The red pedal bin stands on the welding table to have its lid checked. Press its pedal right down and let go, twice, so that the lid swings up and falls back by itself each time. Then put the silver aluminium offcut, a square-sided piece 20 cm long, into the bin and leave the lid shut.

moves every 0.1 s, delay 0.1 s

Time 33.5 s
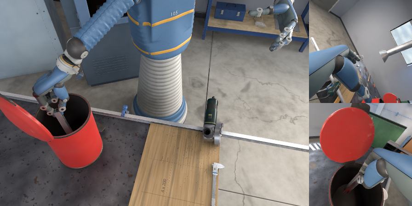C551 R390709402499598481402495480000t527563696i531585698m511572601r481569590e492599496 L626652482411507455454475585154t526517696i537333699m507332700r478331694e668597641

R501539499502500501500
R500539499
R500539499502500501500
R500539500502500501500
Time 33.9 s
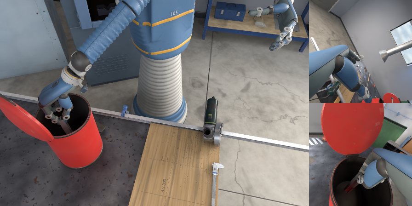C551 R390723402498599483402494480000t527563696i531585698m511572601r481569590e492608491 L626652483411507455454475585154t526517696i537333699m507332700r478331694e668597641

R500538500502500500500
R501538501502500500500t507525491
R500537501502500500500
R500536501
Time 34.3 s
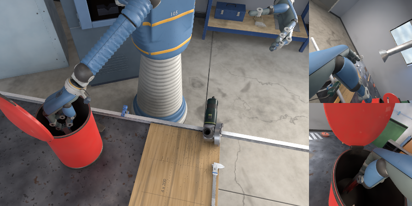C551 R390736401497599487402495479000t527564696i531585698m511572601r481569590e491617486 L626652482411507455454475585154t526517696i537333699m507332700r478331694e668597641

R500527501501500500500
hold
hold
hold
